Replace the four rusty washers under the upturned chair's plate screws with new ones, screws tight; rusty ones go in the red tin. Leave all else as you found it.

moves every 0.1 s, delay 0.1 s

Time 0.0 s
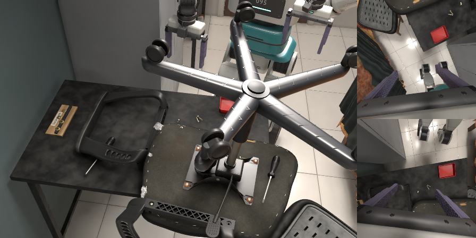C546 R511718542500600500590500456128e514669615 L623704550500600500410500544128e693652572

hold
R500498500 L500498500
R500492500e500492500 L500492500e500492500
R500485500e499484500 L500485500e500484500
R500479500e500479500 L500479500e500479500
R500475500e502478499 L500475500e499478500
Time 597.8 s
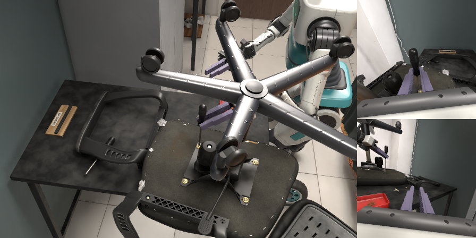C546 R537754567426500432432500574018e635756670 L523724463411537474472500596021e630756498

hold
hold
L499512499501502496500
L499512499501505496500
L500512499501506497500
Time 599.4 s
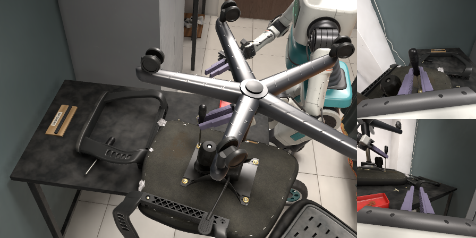C546 R537754567426500432432500574018e635756670 L523724464408537489488500599021e632753493

hold
hold
hold
L500513499500502496500
L500513499500505496500
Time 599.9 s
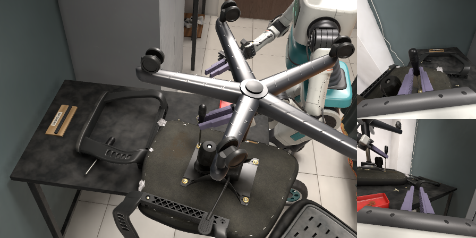C546 R537754567426500432432500574018e635756670 L523724464407537491491501600021e633753493

L500512499501506496500
L499512499500505496500
hold
L500512499500501497500
hold
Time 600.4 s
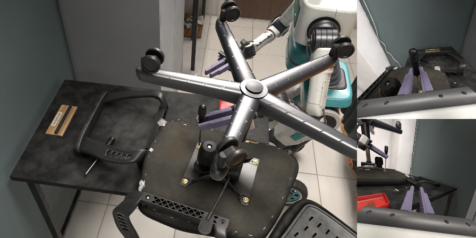C546 R537754567426500432432500574018e635756670 L523724464407537498498501600021e633752490

hold
hold
L499512499500502496500
L499512499500505496500
L500512499500506496500
L500512499499505497500
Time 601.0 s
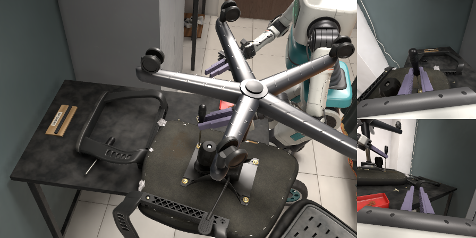C546 R537754567426500432432500574018e635756670 L523724464407537503503500600021e633751488

L500512499499503497500
hold
hold
L499501499
L499491499499499496500
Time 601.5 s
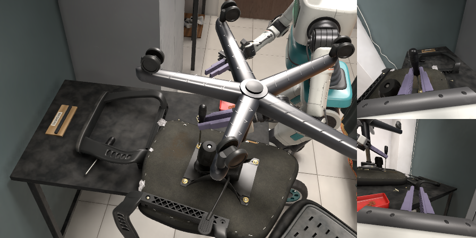C546 R537754567426500432432500574018e635756670 L523724464407537506507500600021e633750487

L499488500497495498500
L498492501494490500500
L497497501493486501500
L497498501494484502500
L499497501495484504500
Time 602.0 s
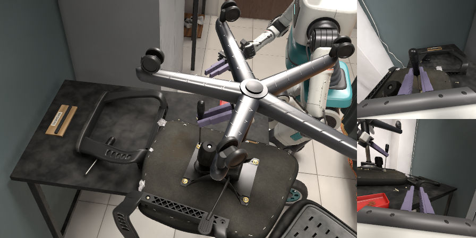C546 R537754567426500432432500574018e635756671 L522721464409539487490509599021e631750488

L500496500496483505500
L501496499498483505500
L502497500500483505500
L502498500502483506500
L502498500503482506500
